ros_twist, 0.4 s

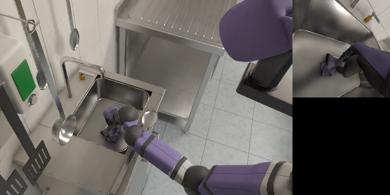R 602 -157 815, -8 -5 -100, 90 -43 -5, 3, tips 14 32 123, 25 50 120, 6 51 124, -8 29 64, -17 31 56. Base. Camera 249 362 1819, 24 -57 -78, -88 -48 8

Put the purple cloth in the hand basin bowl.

twist: {linear: {x: -0.061, y: 0.000, z: -0.027}, angular: {x: 0.11, y: -0.15, z: 0.00}}
gripper: {position: 0.000}
thumb: {thumb_x: -0.005, thumb_y: -0.029, thumb_z: 0.022}
index: {index_x: 0.007, index_y: 0.024, index_z: 0.014}
middle: {middle_x: 0.005, middle_y: 0.028, middle_z: 0.015}
ring: {ring_x: -0.002, ring_y: -0.001, ring_z: 0.008}
little: {little_x: 0.000, little_y: 0.000, little_z: 0.003}
cmd_vel: {linear: {x: 0.000, y: 0.000}, angular: {z: 0.000}}
